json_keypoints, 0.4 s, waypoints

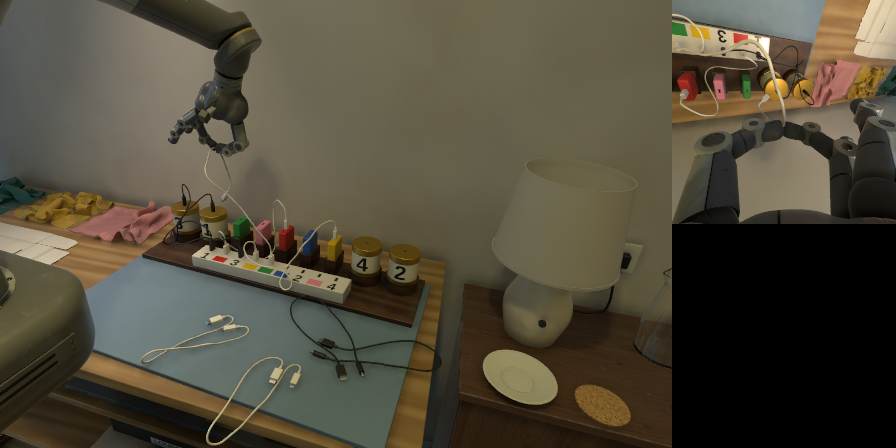R 749 193 328, 16 38 -91, -12 92 36, 0, tips 0 -12 159, 30 95 176, 0 7 161, -30 95 176. Base. Camera -74 -423 627, 84 30 -45, 36 -93 4
{"arm": {"points": [729.9, 147.4, 437.0, 750.2, 183.8, 324.0, 747.7, 202.3, 331.3], "thumb": [0.0, -11.9, 158.6], "index": [30.3, 95.2, 176.3], "middle": [0.0, 6.7, 160.5], "ring": [-30.3, 94.6, 176.3]}, "base": [0.0, 0.0, 0.000]}

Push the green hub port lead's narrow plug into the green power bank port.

{"arm": {"points": [727.7, 147.9, 437.0, 748.3, 183.7, 323.8, 745.6, 202.2, 331.0], "thumb": [0.0, 1.1, 150.1], "index": [30.3, 94.8, 176.5], "middle": [0.0, -13.2, 147.1], "ring": [-30.3, 94.7, 176.2]}}
